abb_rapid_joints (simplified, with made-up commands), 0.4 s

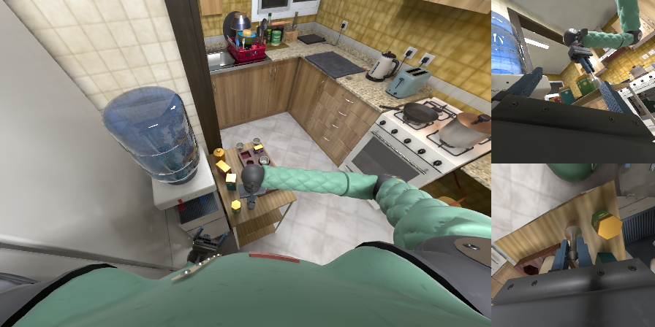R joints 39 38 -79 128 45 -96 77, 443 -56 104, 0 0 -100, -12 99 0, 16. L joints -31 0 0 91 147 -91 -6, 328 128 16, 41 -54 73, -18 -84 -52, 110. Torso joints 845. Base. Head -4 54. Camera 129 -7 831, 58 -4 -81, -7 -100 0
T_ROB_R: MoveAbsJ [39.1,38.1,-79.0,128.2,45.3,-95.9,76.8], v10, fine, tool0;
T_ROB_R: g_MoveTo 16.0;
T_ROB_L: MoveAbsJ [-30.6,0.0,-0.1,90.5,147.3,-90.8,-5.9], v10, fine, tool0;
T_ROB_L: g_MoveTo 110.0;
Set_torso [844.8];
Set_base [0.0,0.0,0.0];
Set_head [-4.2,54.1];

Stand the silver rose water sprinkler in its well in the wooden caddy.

T_ROB_R: MoveAbsJ [41.8,37.9,-76.1,128.0,49.6,-98.0,75.6], v150, fine, tool0;
T_ROB_R: g_MoveTo 1.3;
Set_base [0.1,0.0,0.0];
Set_head [-4.1,54.0];
